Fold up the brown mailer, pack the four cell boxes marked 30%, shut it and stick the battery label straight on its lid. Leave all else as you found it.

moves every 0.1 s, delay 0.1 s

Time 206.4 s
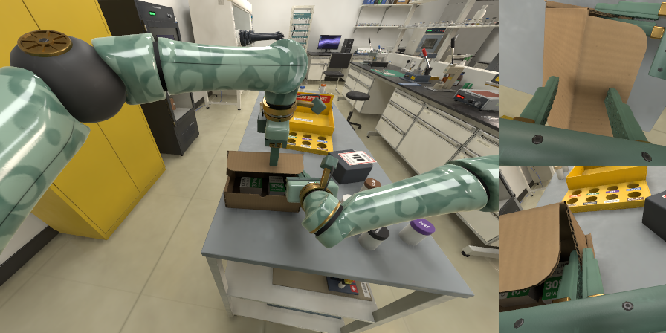C539 R540582347508531595600498493003e600534287 L517569346503598520486520403057e449512305 E506539

L500509505
hold
L499499502500500500509
L499493502498500501500
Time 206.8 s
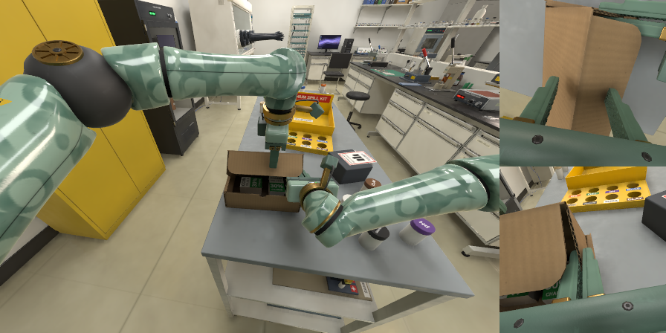C539 R540582347508531595600498493003e600534287 L517572348503598520486520403057e450514305 E506539

L500490503496500501509
L500488504496500500500
L501490503497500500500
hold
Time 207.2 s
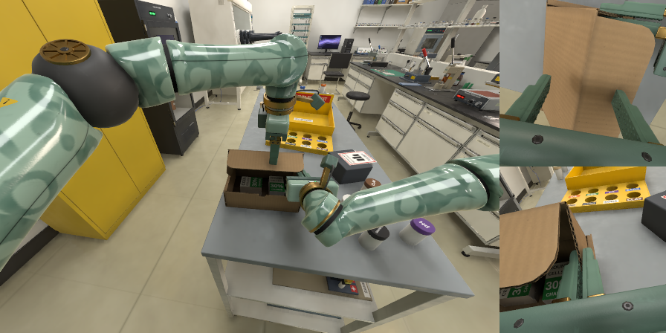C539 R540582347508531595600498492003e599534287 L517568349502599514486514402075e452514305 E506539

L500498501
hold
hold
hold
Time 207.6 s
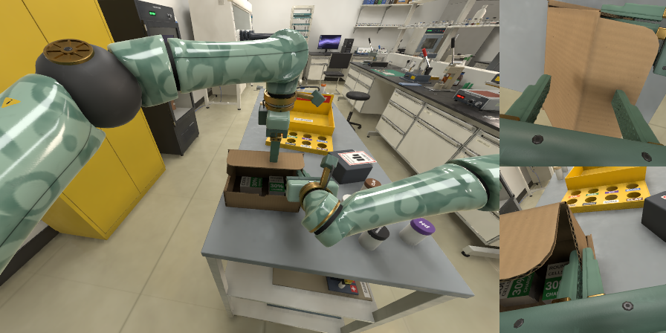C539 R540582347508531595600498492003e599534287 L517567349502599513486513402075e454514305 E506539

R499499499501500500517
hold
R500500499500499500500
R500500499
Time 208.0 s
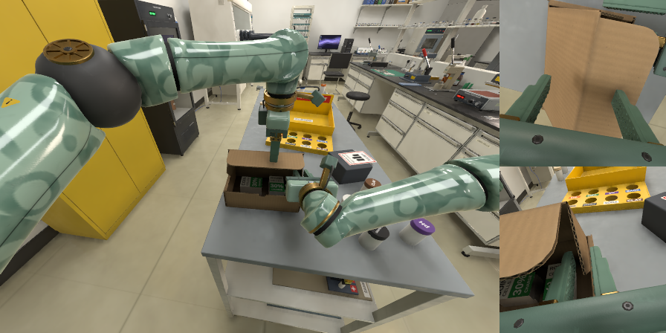C539 R540582347508531595600498492020e599534288 L517567349502599513486513402075e454514305 E506539

R500498497
R499494485e506510497
R499490474e510515495
R504491478
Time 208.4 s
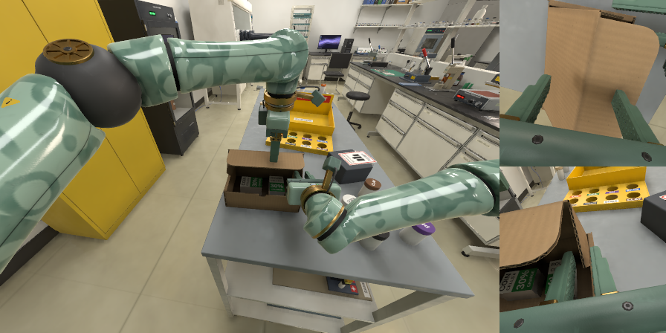C539 R539580342507531595600498493020e601535287 L517567349502599513486513402075e454514305 E506539

R511493489500499500504
R516492495497494498500
R519489497494487495507
R520487497494484494500
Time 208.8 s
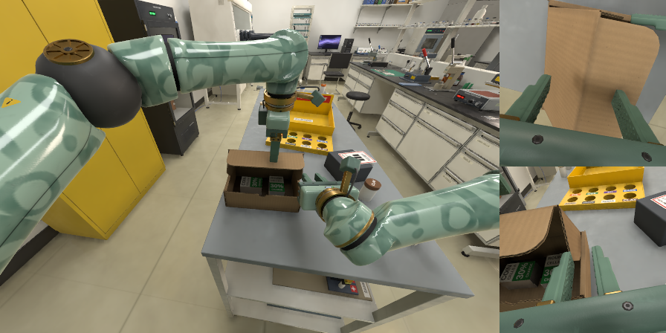C539 R545577337502534594600495500027e609535281 L517567349502599513486513402075e454514305 E506539

R519487496493483494505
R516490498493483494500e528482458
R512493500493483494506e521489465 Le500499499
R508498502493483494500e515495473
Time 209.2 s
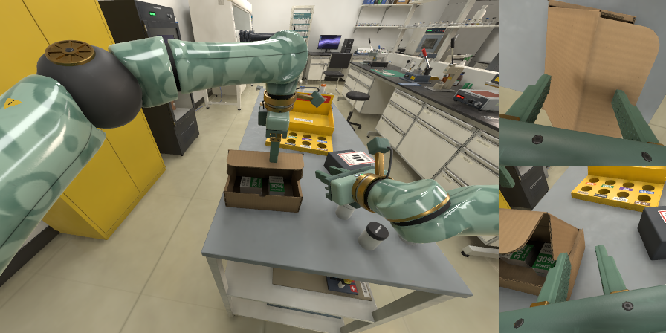C539 R552573337482544588596487526038e623526263 L517567350502599513486513402075e454515305 E506539

R505501504492483495506e509499482 L500501500
R502502506493484495500e504499491
R501503506493484494506e501498497
R500505506493483494500e498498502
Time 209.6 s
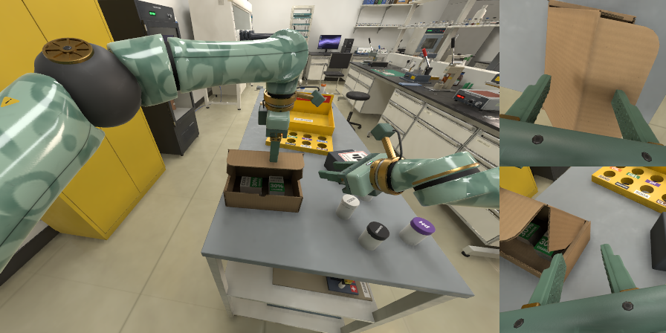C539 R555573339466556576585485550050e628524254 L517567349502599513486513402075e454514305 E506539

R500506507494483494506e497498505
R500506507494484494500e495500509
R500506506493484494507e494503512
R501506506493483494500e494506513
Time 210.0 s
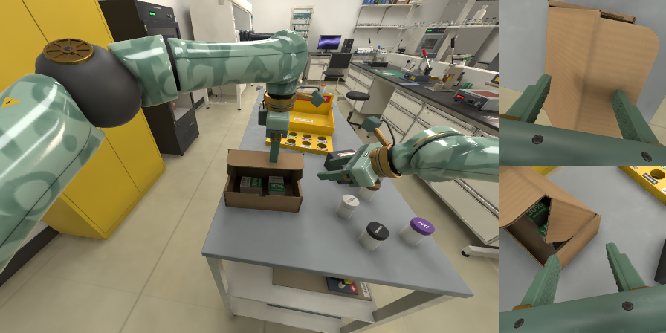C539 R555575342454566559569484571063e627524257 L517567349502599513486513402075e454514305 E506539

R501506506493483494506
R500506505493483494500
R500506505493484494506
R501506506493484494500
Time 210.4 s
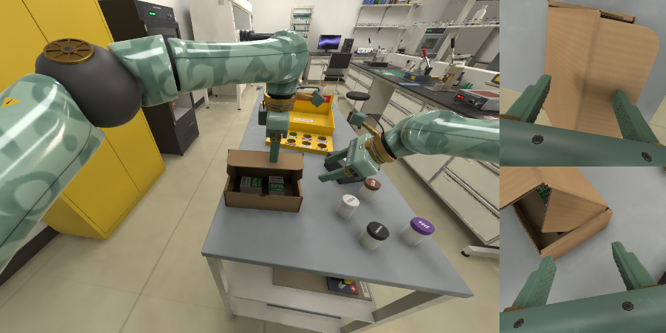C539 R555578344448576538546488588075e624526263 L517567349502599513486513402075e454514305 E506539

R501505506493483494507
R499506505493484494500
R497508505493484495503
R491513506494487495500
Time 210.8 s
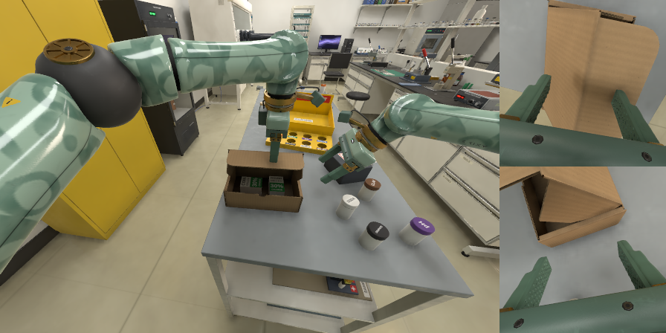C539 R555581347448584516522495597085e616528273 L517567349502599513486513402075e454514305 E506539

R483517505496490496500
R476524503498495498500
R473529502
R483524501
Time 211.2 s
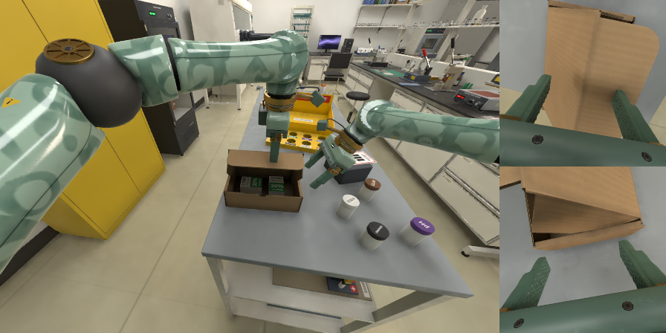C539 R547590349450586504509500600085e607532282 L517567349502599513486513402075e454514305 E506539

R494515500
R500510499
R500510499
hold
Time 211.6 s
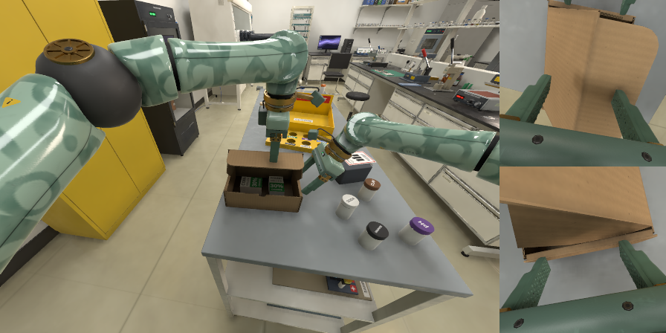C539 R544595350449586506510499600084e605536285 L517567350502599513486514402075e454514305 E506539

hold
L498507494500497500500
L496514487500495500500
L496518487
